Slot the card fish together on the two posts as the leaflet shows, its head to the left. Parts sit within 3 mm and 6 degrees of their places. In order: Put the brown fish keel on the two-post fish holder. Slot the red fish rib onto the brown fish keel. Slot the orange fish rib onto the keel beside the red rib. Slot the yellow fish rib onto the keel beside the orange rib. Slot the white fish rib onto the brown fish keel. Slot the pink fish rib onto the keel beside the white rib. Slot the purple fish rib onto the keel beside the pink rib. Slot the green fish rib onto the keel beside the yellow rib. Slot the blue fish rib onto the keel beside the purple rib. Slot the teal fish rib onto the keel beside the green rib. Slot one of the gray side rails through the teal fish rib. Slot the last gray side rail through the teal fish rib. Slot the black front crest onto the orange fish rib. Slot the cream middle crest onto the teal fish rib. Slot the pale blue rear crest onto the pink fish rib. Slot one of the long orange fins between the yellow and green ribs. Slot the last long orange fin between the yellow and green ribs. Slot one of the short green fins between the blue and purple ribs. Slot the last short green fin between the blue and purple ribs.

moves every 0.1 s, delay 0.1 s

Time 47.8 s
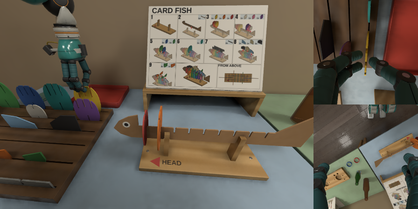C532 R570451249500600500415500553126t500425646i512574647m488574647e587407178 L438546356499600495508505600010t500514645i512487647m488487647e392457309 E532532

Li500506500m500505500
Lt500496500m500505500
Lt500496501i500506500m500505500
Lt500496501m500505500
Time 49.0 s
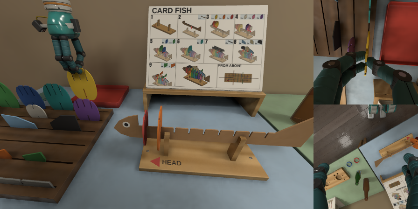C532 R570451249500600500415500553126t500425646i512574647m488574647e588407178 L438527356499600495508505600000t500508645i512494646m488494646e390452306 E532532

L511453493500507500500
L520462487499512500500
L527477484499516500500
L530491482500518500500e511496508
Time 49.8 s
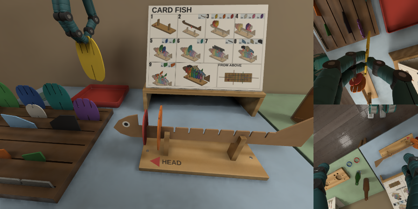C532 R570451249500600500415500553126t500425646i512574647m488574647e588407178 L458507344497600496548505588000t500508645i512494646m488494646e394447308 E532532

L530500481499519500500
L531500481499519500500
L531500481500519500500
L530500481500518499500
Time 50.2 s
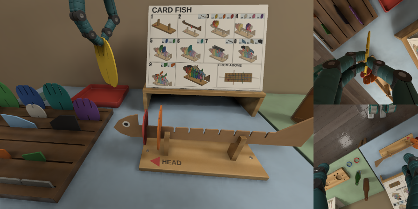C532 R570451249500600500415500553126t500425646i512574647m488574647e588407178 L474507334495600497574506567000t500508645i512494646m488494646e405447314 E532532

L530500481499518499500
L530500481499519500500
L530500482500519500500e527498510
L531500482500519500500
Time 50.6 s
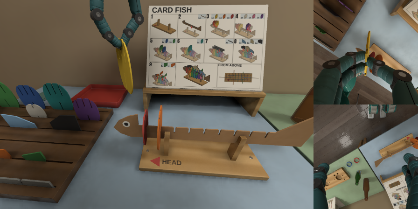C532 R570451249500600500415500553126t500425646i512574647m488574647e588407178 L487507326495600498590506543000t500508645i512494646m488494646e416447319 E532532

L531500481500518500500
L530500481500518499500
L530500481500519499500
L530501481500519500500
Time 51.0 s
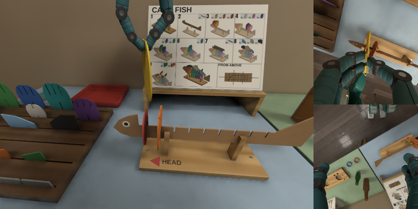C532 R570451249500600500415500553126t500425646i512574647m488574647e588407178 L499507318495600499598506520000t500508645i512494646m488494646e426448322 E532532

L530506481500519500500
L529512482500518500500
L521520487500512500500
L511525493500507499500
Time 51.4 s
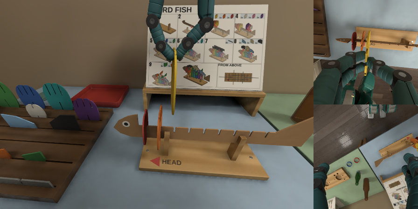C532 R570451249500600500415500553126t500425646i512574647m488574647e588407178 L512511310494600501599506492000t500508645i512494646m488494646e440450324 E532532

L504521497
L500514499
L500507500e501500500
hold
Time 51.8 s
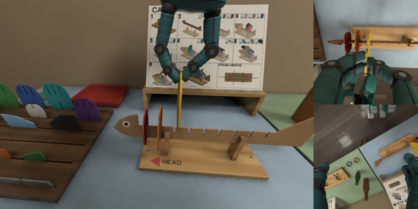C532 R570451249500600500415500553126t500425646i512574647m488574647e588407178 L513519309494600501599506488000t500508645i512494646m488494646e444454325 E532532

hold
hold
L500504500500500502500
L500509501500500504500
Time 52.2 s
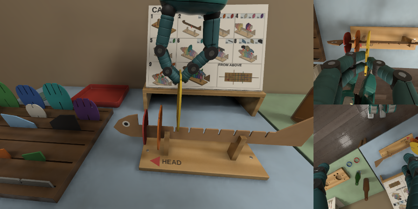C532 R570451249500600500415500553126t500425646i512574647m488574647e588407178 L513519309494600501599506489000t500508645i512494646m488494646e444454325 E532532

L500511501
L499512500
L499516500
L500520500
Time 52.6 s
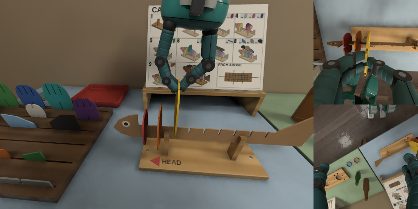C532 R570451249500600500415500553126t500425646i512574647m488574647e588407178 L513525309491600501599509488000t500508645i512494646m488494646e446457325 E532532

L501520500
L500518499
L500515500
L500512499
